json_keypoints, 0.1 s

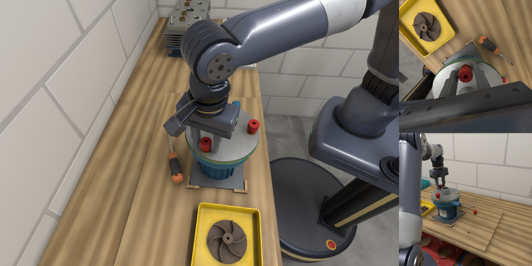R 396 455 211, 0 0 -100, 99 16 0, 35. Base. Camera 262 693 596, 33 -52 -78, -85 -53 0
{"arm": {"points": [396.1, 454.8, 330.8, 369.1, 450.5, 210.8, 423.5, 459.1, 210.9]}, "base": [0.0, 0.0, 0.000]}

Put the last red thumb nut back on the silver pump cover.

{"arm": {"points": [399.5, 451.3, 355.6, 371.3, 445.5, 235.5, 428.3, 457.0, 235.6]}}
